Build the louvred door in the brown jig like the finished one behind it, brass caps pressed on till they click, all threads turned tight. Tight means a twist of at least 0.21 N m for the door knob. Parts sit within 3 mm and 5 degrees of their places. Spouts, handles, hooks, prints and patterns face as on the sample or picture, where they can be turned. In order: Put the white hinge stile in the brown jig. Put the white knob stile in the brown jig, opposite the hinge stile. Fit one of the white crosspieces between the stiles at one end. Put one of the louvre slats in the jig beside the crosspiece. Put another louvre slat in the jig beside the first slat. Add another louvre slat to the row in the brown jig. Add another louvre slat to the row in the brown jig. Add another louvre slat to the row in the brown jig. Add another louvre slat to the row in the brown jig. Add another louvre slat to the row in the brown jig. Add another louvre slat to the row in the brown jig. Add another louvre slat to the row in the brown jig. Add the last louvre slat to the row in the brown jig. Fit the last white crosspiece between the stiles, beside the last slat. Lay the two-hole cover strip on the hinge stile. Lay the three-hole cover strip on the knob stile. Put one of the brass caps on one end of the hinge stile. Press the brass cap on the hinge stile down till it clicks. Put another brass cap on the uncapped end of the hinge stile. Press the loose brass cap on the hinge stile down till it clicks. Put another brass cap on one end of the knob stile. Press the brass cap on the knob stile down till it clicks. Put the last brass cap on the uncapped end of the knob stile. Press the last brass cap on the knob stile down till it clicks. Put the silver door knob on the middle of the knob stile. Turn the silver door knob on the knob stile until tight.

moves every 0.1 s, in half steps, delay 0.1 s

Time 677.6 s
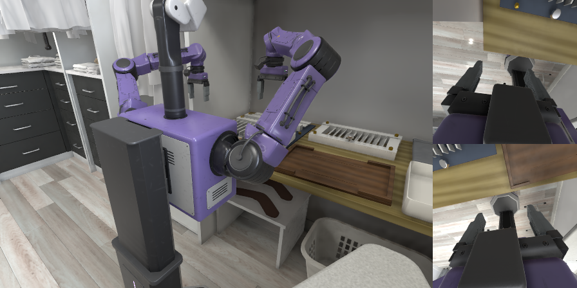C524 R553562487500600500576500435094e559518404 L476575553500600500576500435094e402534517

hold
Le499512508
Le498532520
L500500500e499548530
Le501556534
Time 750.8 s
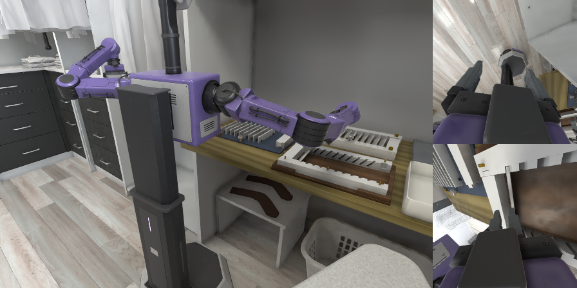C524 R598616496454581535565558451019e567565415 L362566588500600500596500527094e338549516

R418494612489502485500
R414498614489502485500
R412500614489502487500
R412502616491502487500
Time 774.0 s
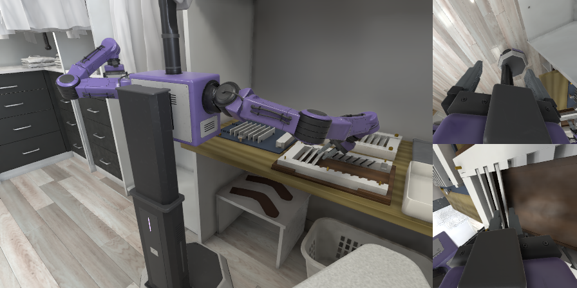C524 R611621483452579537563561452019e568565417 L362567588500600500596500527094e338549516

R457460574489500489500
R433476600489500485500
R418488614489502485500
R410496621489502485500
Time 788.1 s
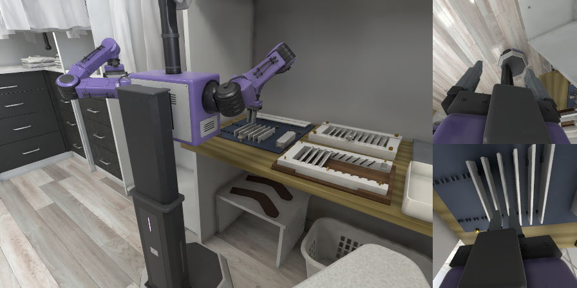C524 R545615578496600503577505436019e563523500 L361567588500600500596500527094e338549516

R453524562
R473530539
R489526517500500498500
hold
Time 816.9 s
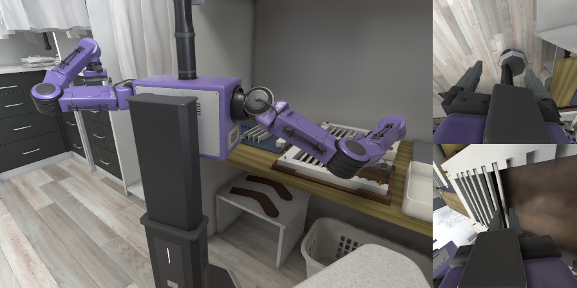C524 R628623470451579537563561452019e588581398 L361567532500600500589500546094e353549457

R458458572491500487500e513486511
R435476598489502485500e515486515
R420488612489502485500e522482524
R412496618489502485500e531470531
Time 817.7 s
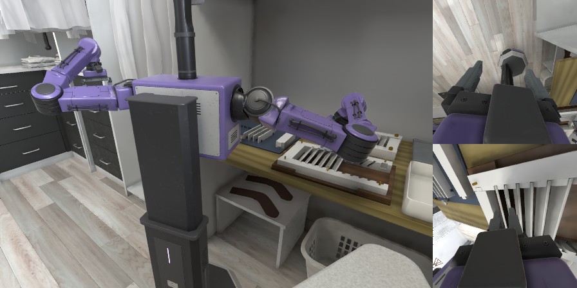C524 R610615497464589527570546445019e596572406 L361566532500600500589500546094e353549457

R412500618488502483500e543310625
R410502619488502483500
R408504621489502485500
R409504623491502485500
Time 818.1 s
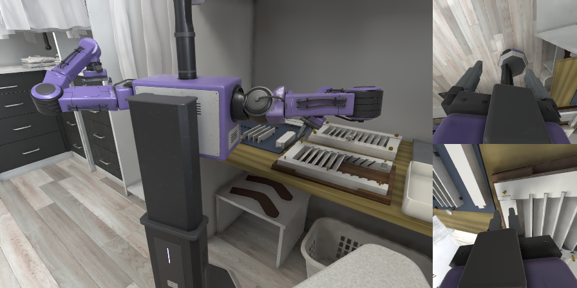C524 R597614516472594521573535441019e604545423 L361567532500600500589500546094e353549457

R407502623491502485500
R407500623491502485500e451432671
R405500623489500485500e439452668
R405500625489500485500e426470663
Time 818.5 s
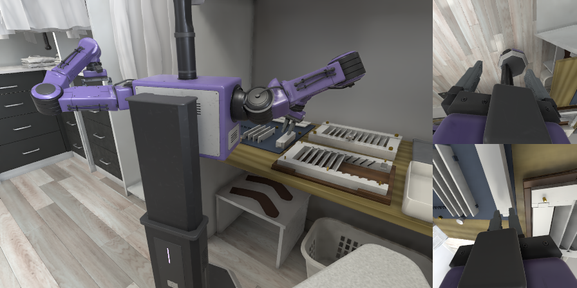C524 R583615534481597515575524439019e600527449 L361567532500600500589500546094e353549457

R405500625489500485500e416482656
R405500625491502485500e407496647
R407500623491502485500e398508638
R410500617491502485500e393522628
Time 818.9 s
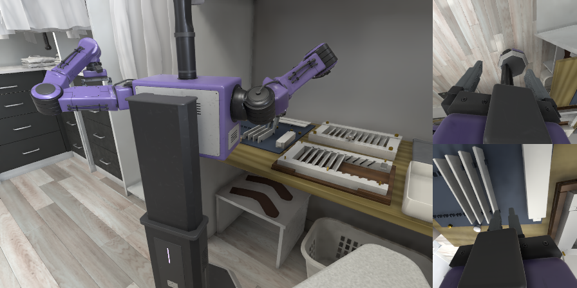C524 R567615555490599507577512437019e584523480 L361567532500600500589500546094e353549457

R414502612491500485500e390534616
R421506600491500487500e396544598
R434514586493500489500
R453524560
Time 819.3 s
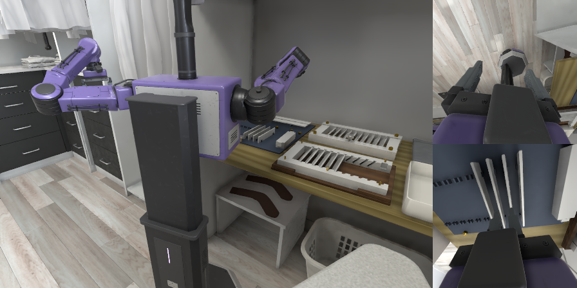C524 R556615570497600502577504436019e571527493 L361567532500600500589500546094e353549457

R473530537
R487526515
hold
hold
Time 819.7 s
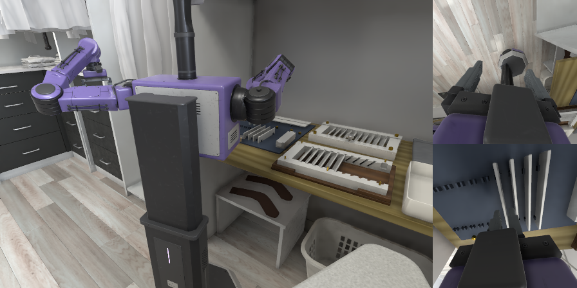C524 R550619578500600500577500436019e563534501 L361567532500600500589500546094e353549457

R500502502500500500500
hold
hold
hold
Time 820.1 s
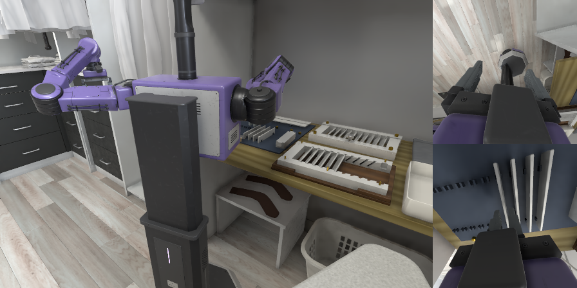C524 R550620578500600500577500436019e562534501 L361567532500600500589500546094e353549457

hold
R500516500
R500534500
R500546500
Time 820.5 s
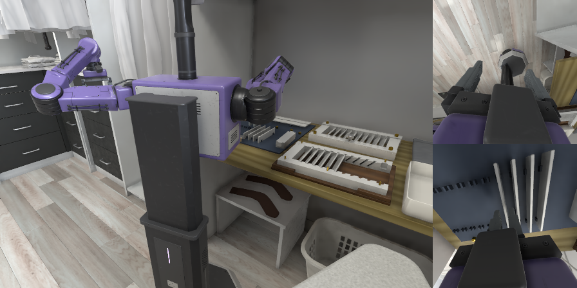C524 R550621578500600500577500436019e562535501 L361567532500600500589500546094e353549457

R500546502
R500534500
hold
R500508500
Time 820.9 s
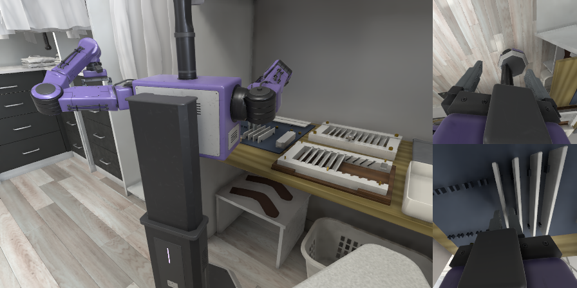C524 R550627578500600500577500436019e562538502 L361567532500600500589500546094e353549457

hold
hold
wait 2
R500500500500500500481
hold
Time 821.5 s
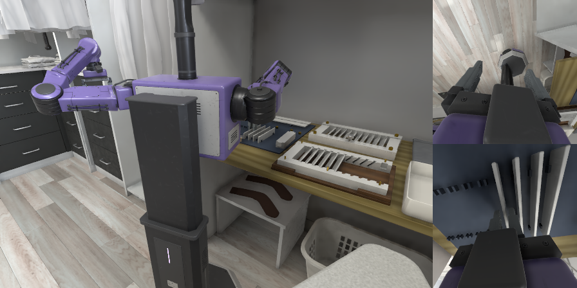C524 R550628579500600500577500436019e561539503 L361567532500600500589500546094e353549457

hold
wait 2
R500498500
R500482500
R500456498
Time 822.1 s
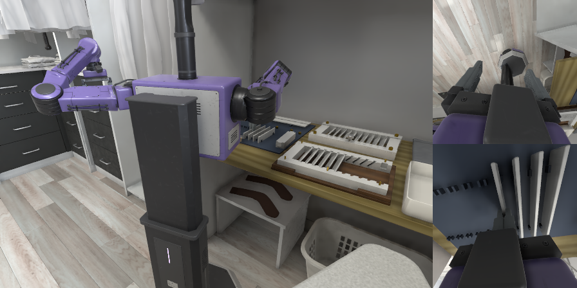C524 R550628579500600500577500436005e561539503 L361567532500600500589500546094e353549457

R507432491
R516418480502500502500e531444467
R536426459505500506500e556438449
R556448435507500507500e582440426
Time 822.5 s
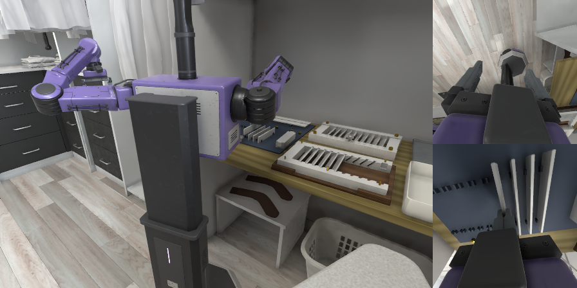C524 R551620578500600501577500436005e563533500 L361567532500600500589500546094e353549457

R574472413509500511500
R587490396511500513500
R592498387511498515500
R594500381511498515500e606488366
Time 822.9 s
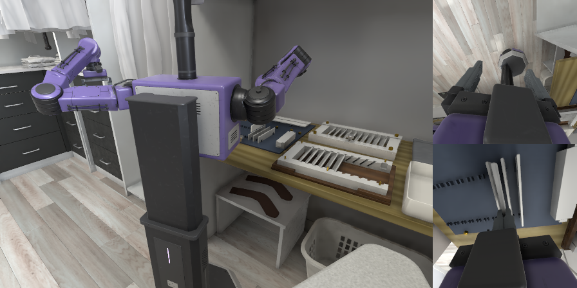C524 R561613566496600506577507436005e576524488 L361567532500600500589500546094e353549457

R594502381511498515500
R594502381511500515500
R593504379511500515500
R593504379513500515500e570546337
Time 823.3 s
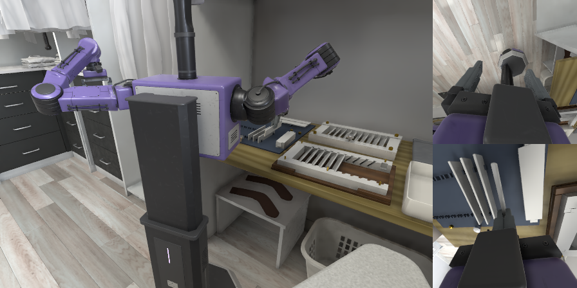C524 R575613548488598512576517438005e592523466 L361567532500600500589500546094e353549457

R593504379513498515500e557562332
R593504377513498515500e544586325
R593504377511498515500
R591504377511498515500
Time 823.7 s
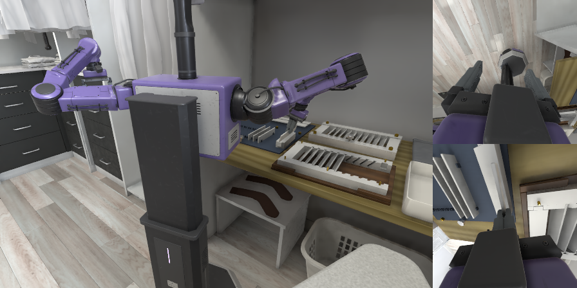C524 R590613530480596520574528440005e602531440 L361567532500600500589500546094e353549457

R587506378511498515500e490680344
R588506380511498515500e466698365
R589508375511500515500e448682392
R593508371511500515500e440642415
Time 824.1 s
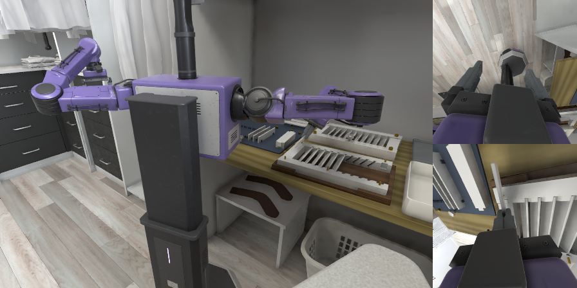C524 R604613511472592527572539443005e602556415 L361567532500600500589500546094e353549457

R592508367509500515500e442602433
R592506367509500515500e451570450
R590504367509500515500e460546461
R591504369511498515500e471526470
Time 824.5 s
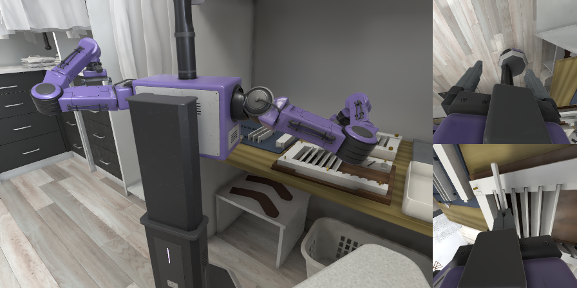C524 R617614492464587533569549446005e593575403 L361567532500600500589500546094e353549457

R587504372511498513500e482512480
R583504378511498513500e491500487
R569510395509500511500
R551518425
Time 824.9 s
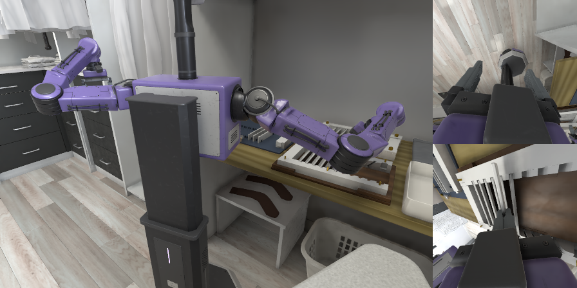C524 R631614473457582539565558450005e589579399 L361567532500600500589500546094e353549457

R532522453502500504500
hold
hold
hold
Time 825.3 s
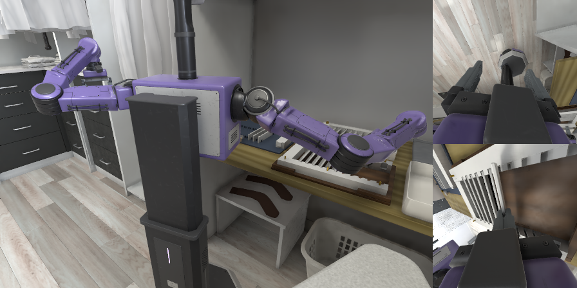C524 R637617463454579541563561452005e589579399 L361567532500600500589500546094e353549457

hold
hold
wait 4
R496504502
R492510505500500502500
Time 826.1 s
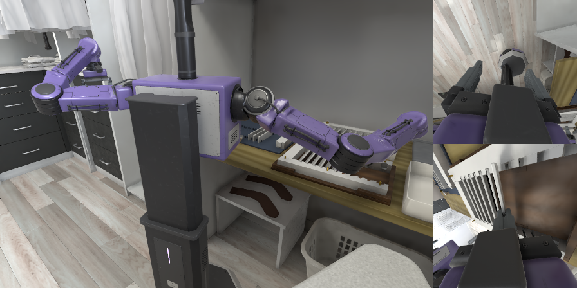C524 R637617463455579541563561452005e590578399 L361567532500600500589500546094e353549457

R488514503
R486514501
R488512501498498502500
R488514503496496502500
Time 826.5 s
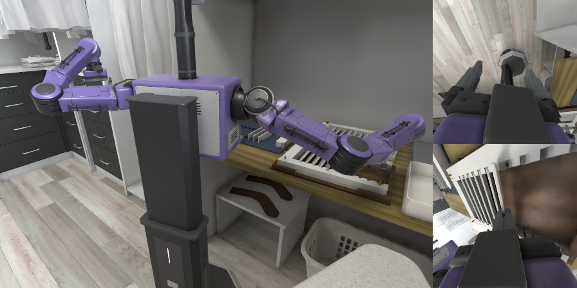C524 R635619463454579541562562452005e589580398 L361567532500600500589500546094e353549457

R487522511496494502500
R484530518494494505500
R480536520e501514510
R480534520
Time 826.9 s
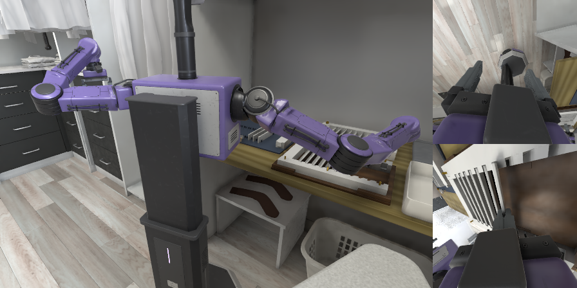C524 R633623465451579538563562452005e589579399 L361567532500600500589500546094e353549457

R481528514
R487520509
R492512505
hold
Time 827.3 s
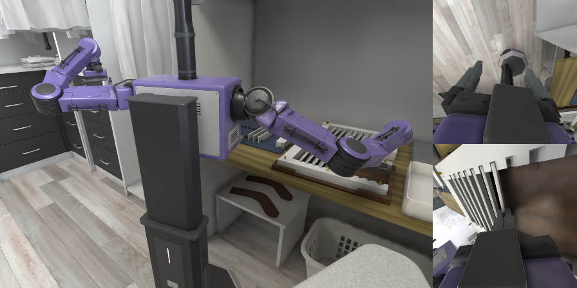C524 R631627467451579537563562452005e589582400 L361567532500600500589500546094e353549457

hold
hold
R500498500500500500514
R504494498
R513476491
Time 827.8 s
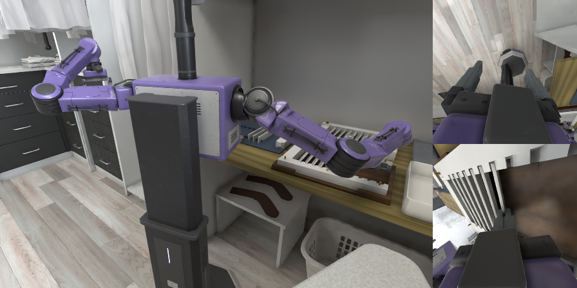C524 R631628468451579537563562452005e589582400 L361567532500600500589500546094e353549457

R523458486
R523442492498500496500
R513436509495500494500
R485444539493500491500e508482501
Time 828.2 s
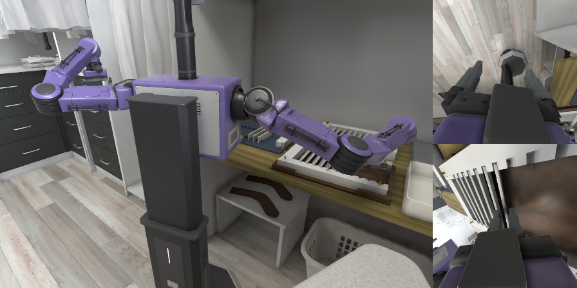C524 R633623466451579537563561452019e590579400 L361567532500600500589500546094e353549457

R458458572491500489500e507492505
R434476596489502485500e507498509
R420488610489502485500e511494515
R412496616489502485500e518482520
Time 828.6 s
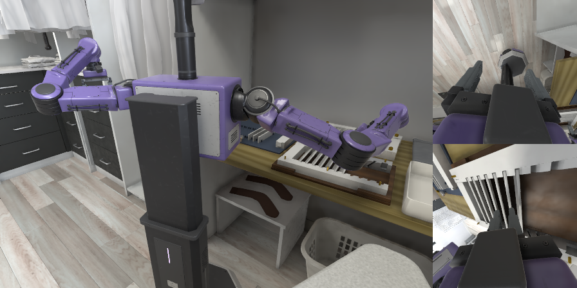C524 R629615474456583533566555449019e591576400 L361567532500600500589500546094e353549457

R410500619489502485500e529468532
R408500621489502485500e538448541
R409500623488502483500
R408500621488502483500
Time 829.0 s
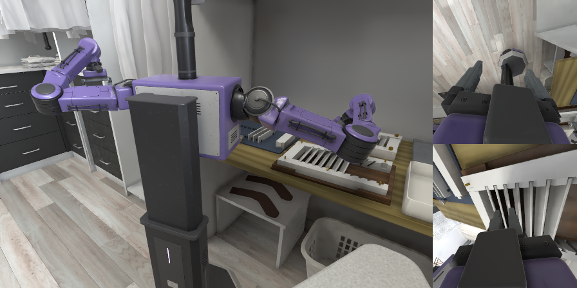C524 R616615493463589527570546445019e595572405 L361567532500600500589500546094e353549457

R410500619488502483500
R412500616488502483500
R414500618489502485500
R412502620491502485500
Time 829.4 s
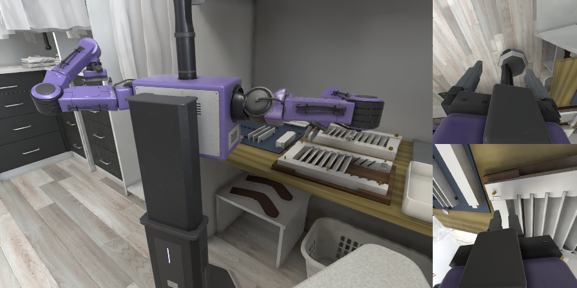C524 R602615511472594521573535442019e603550418 L361567532500600500589500546094e353549457

R411502623491502485500e479390669
R407502623491502485500e465418670
R407500623489502485500e451438669
R405500623489500485500e439454666
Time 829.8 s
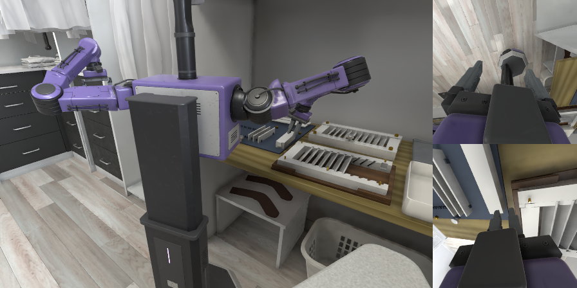C524 R589615529480597515575525439019e602530443 L361567532500600500589500546094e353549457

R405500623489500485500e426470661
R405500623491500485500
R407500623491502485500
R410500619491502485500
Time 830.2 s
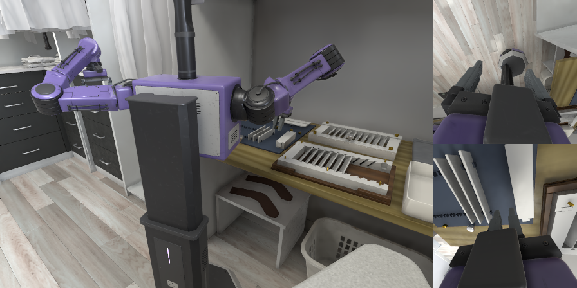C524 R575615548488599508577514437019e591524469 L361567532500600500589500546094e353549457

R416502612491502485500
R423506599493500487500e407534605
R433514584493500489500
R453524560
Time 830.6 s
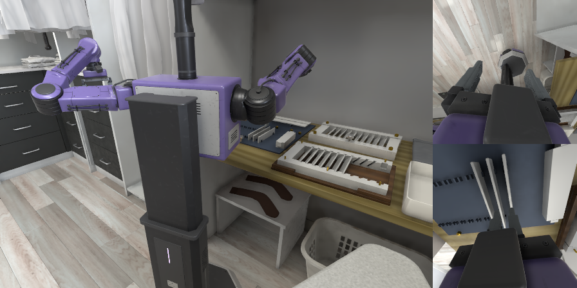C524 R562615565497600502577504436019e576525489 L361567532500600500589500546094e353549457

R473530537
R489526517
hold
hold
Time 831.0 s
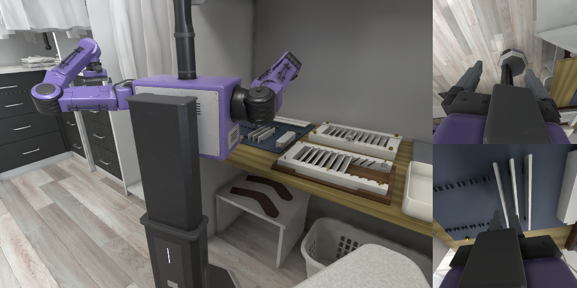C524 R556619573500600500577500436019e568531497 L361567532500600500589500546094e353549457

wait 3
R500500500
hold
hold
R500516500
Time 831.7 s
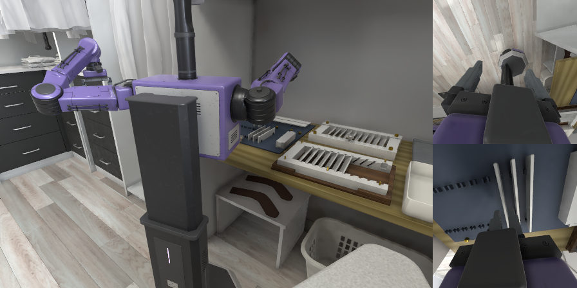C524 R556620573500600500577500436019e568532497 L361567532500600500589500546094e353549457

R498534500500500498500
R500548500
R500548500
R502534500
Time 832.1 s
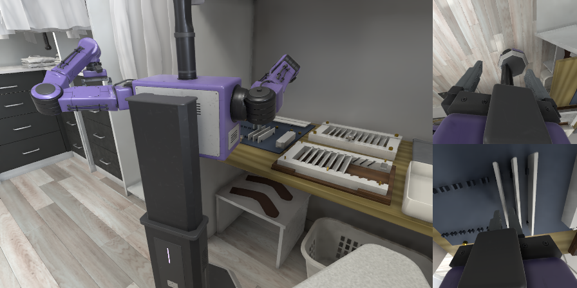C524 R556625573500600500577500436019e567533498 L361567532500600500589500546094e353549457

hold
R500506500
hold
hold
hold
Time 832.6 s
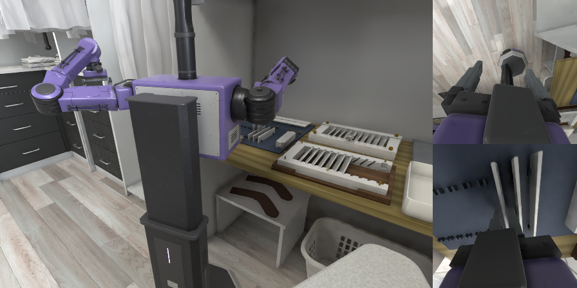C524 R556628573501600500577500436019e567536499 L361567532500600500589500546094e353549457

hold
R500500500500500500481
hold
hold
hold
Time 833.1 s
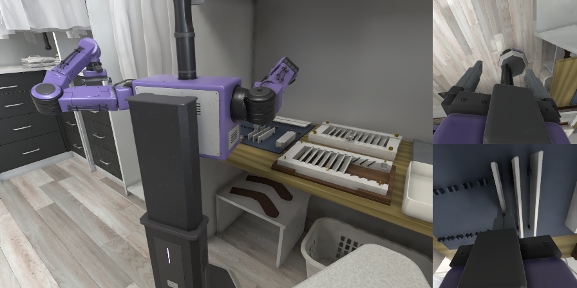C524 R556628573501600500577500436005e567536499 L361567532500600500589500546094e353549457

hold
R500498500
R500482500
R500456498
R507432491500500502500e516462478
R516418480502500504500e531450463
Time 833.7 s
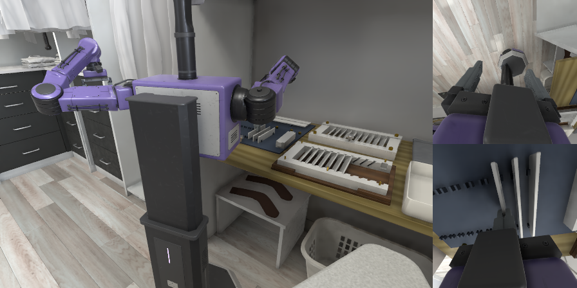C524 R556625573501600500577500436005e567534499 L361567532500600500589500546094e353549457

R534426459505500506500e551448445
R556448435507500507500e571450423
R574474413509500511500
R587490398511500513500
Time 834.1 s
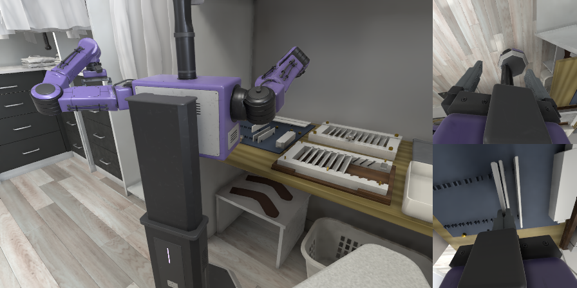C524 R561614567498600503577504436005e573526491 L361567532500600500589500546094e353549457

R592498389511500515500
R594502383511498515500e598502361
R594502381512498517500
R594504381511498515500
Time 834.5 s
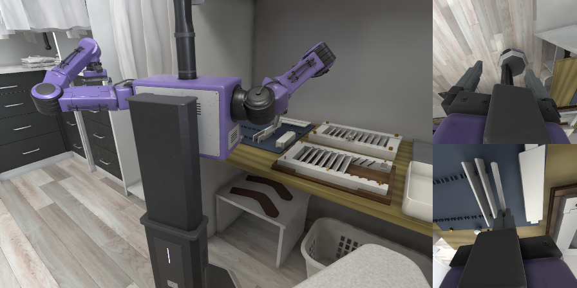C524 R576613550490599510576514437005e588522473 L361567532500600500589500546094e353549457

R594504381513500515500
R594504381513500515500e555558336
R592504379513500515500e543578331
R592504379511498515500e529600333
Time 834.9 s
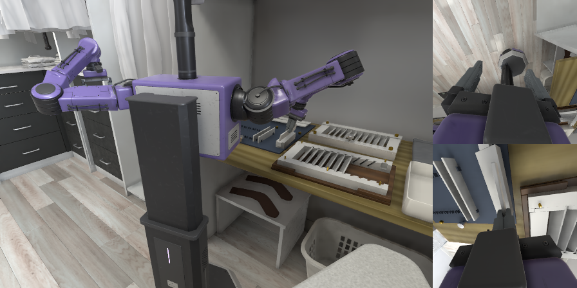C524 R590613532482597517575525438005e600527448 L361567532500600500589500546094e353549457

R591504377511498515500
R590504379511498515500
R588506380511498515500e472686364
R588508380511498515500
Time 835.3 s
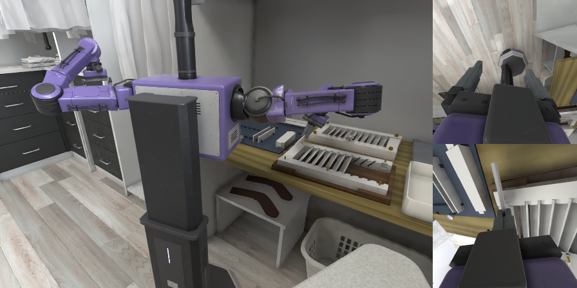C524 R605613513474593525573536441005e604546421 L361567532500600500589500546094e353549457

R591508375511498515500
R593506371511500515500
R593506369509500513500
R591504369509500513500e463552463
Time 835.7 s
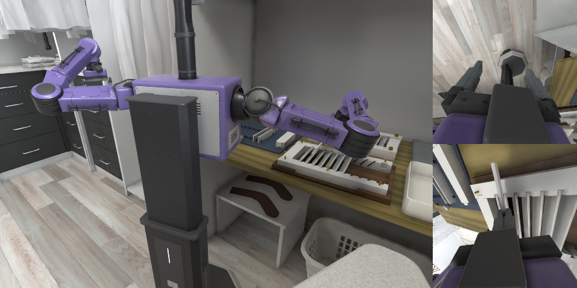C524 R618614495466589531570546445005e596571406 L361567532500600500589500546094e353549457

R591504369511500515500
R589502369511500515500
R587504372511500515500
R583504378511498513500e502488496
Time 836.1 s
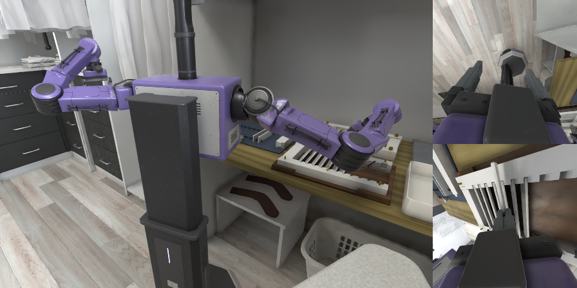C524 R631614476460584537566555449005e591578401 L361567532500600500589500546094e353549457

R569510397509498511500e506488503
R550516427e507494507
R530518455502500504500
R516514476
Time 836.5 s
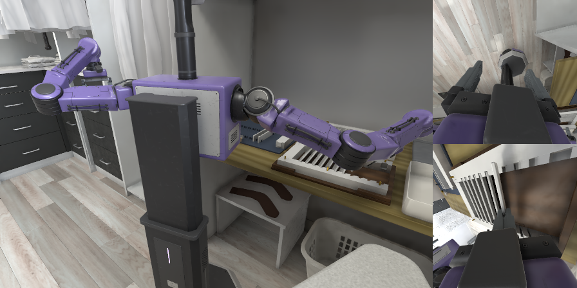C524 R641616461455579541563561452005e591577400 L361566532500600500589500546094e353549457

hold
hold
hold
hold
hold
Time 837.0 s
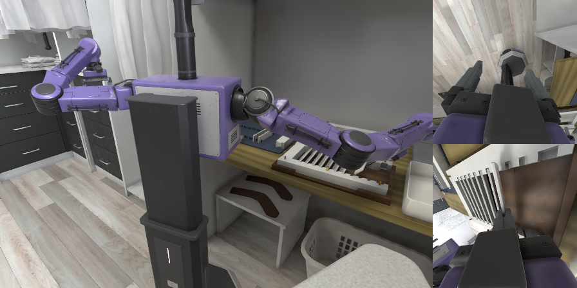C524 R643617459454579541563561452005e592576401 L361567532500600500589500546094e353549457

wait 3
R496506502
R492512505
R488514503
R488512501
R488510501500498502500
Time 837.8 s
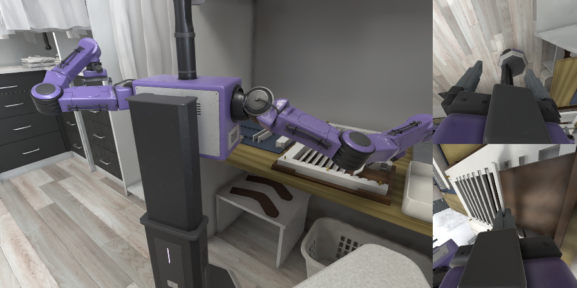C524 R642619459454579541563561452005e591577401 L361567532500600500589500546094e353549457

R490514505498496502500
R487522511496494504500
R484530518494494503500
R480536520
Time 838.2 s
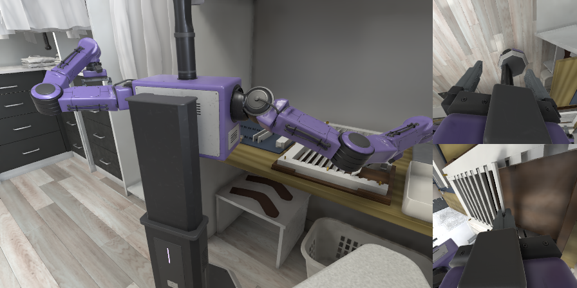C524 R640621460453579540563562452005e591578401 L361567532500600500589500546094e353549457

R478536520
R481530516
R487520511
R492512505
